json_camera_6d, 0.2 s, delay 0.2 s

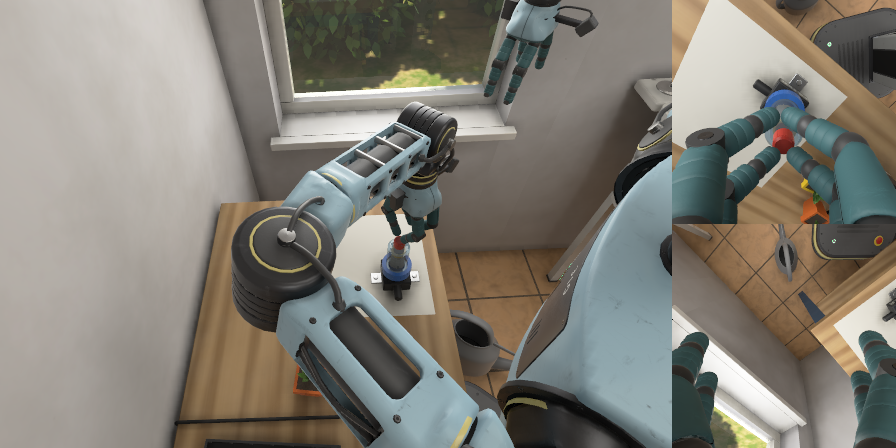R 325 -269 749, 4 61 79, -63 63 -45, 112, tips 19 -66 131, 19 66 131, -19 66 131, -19 -66 131. L 131 8 747, 4 61 79, 60 62 -50, 0, tips 19 5 131, 19 -11 131, -19 -10 131, -19 10 131. Base. Camera 1555, -4 -61 -79
{"right": {"position": [0.325, -0.269, 0.749], "rotation": [0.775, 0.477, -0.414, -0.630, 0.629, -0.455], "gripper": 0.112, "thumb": [0.019, -0.066, 0.131], "index": [0.019, 0.066, 0.131], "middle": [-0.019, 0.066, 0.131], "ring": [-0.019, -0.066, 0.131]}, "left": {"position": [0.131, 0.008, 0.747], "rotation": [0.796, -0.497, 0.346, 0.604, 0.616, -0.505], "gripper": 0.000, "thumb": [0.019, 0.005, 0.131], "index": [0.019, -0.011, 0.131], "middle": [-0.019, -0.010, 0.131], "ring": [-0.019, 0.010, 0.131]}, "base": [0.000, 0.000, 0.000]}

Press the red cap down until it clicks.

{"right": {"position": [0.325, -0.269, 0.749], "rotation": [0.775, 0.478, -0.413, -0.630, 0.630, -0.454], "gripper": 0.112, "thumb": [0.019, -0.066, 0.131], "index": [0.019, 0.066, 0.131], "middle": [-0.019, 0.066, 0.131], "ring": [-0.019, -0.066, 0.131]}, "left": {"position": [0.131, 0.012, 0.752], "rotation": [0.797, -0.495, 0.345, 0.602, 0.618, -0.505], "gripper": 0.000, "thumb": [0.019, 0.001, 0.129], "index": [0.019, -0.003, 0.129], "middle": [-0.019, -0.002, 0.128], "ring": [-0.019, 0.002, 0.128]}, "base": [0.000, 0.000, 0.000]}
